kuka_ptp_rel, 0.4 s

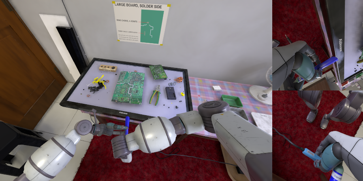R joints 82 20 -111 114 38 -79 -65, 389 40 519, 64 -10 -76, -75 11 -65, 13, tips 19 42 152, 28 74 154, 6 77 155. L joints 23 40 -25 111 82 -58 102, 470 71 614, 0 -100 1, -7 1 100, 19, tips 21 -40 153, 30 -81 154, 6 -78 154. Torso joints 379. Base. Head 0 52. Camera 230 0 1322, 62 0 -78, 0 -100 0

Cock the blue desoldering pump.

R: PTP_REL {A1 0.19, A2 0.04, A3 0.18, A4 -0.34, A5 0.34, A6 0.26, A7 -0.41}
R: GRIP(0.0)
R: SET_thumb({thumb_x 1.3, thumb_y 0.0, thumb_z 0.0})
L: PTP_REL {A1 0.40, A2 0.05, A3 -0.19, A4 -0.08, A5 -0.41, A6 -0.33, A7 0.65}
L: GRIP(4.3)
